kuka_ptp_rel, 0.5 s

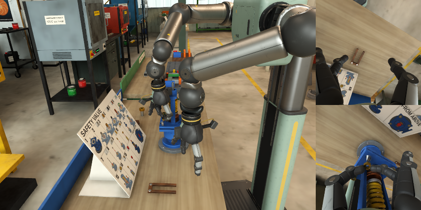R joints 97 -18 -123 62 -66 28 -125, 501 107 945, -12 -7 -99, 45 -89 1, 11, tips 0 -17 129, 23 87 142, 0 12 130, -23 79 145. L joints 101 68 -123 109 -67 -3 51, 443 400 933, 0 0 -100, -21 98 -1, 100, tips 0 59 145, 23 -103 129, 0 -58 147, -23 -102 129. Torso joints 825. Base. Camera 586 1058 1434, -6 -91 -40, -100 8 -4

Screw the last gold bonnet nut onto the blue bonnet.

R: PTP_REL {A1 -0.80, A2 -1.23, A3 -1.28, A4 -2.80, A5 0.33, A6 1.03, A7 -1.16}
R: GRIP(0.0)
L: GRIP(100.3)
